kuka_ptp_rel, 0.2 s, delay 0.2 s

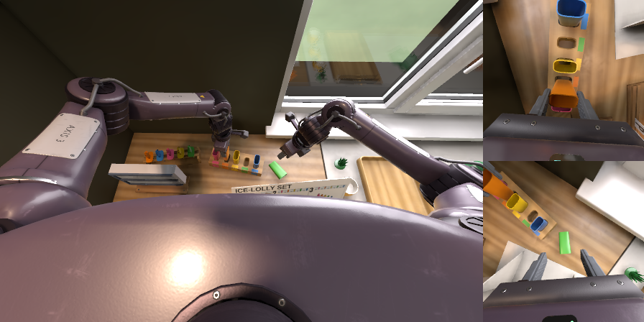R joints 35 49 -54 106 -75 -35 91, 433 -185 218, 17 12 -98, 58 -81 -1, 65. L joints 74 14 -113 70 -59 -6 45, 485 73 138, 0 0 -100, -98 22 0, 49. Torso joints 921. Base. Head 0 66. Camera 116 -2 848, 40 0 -92, 0 -100 0

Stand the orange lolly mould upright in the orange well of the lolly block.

L: PTP_REL {A1 -0.60, A2 -0.23, A3 -0.04, A4 -1.33, A5 0.51, A6 0.89, A7 -0.95}
L: GRIP(39.2)
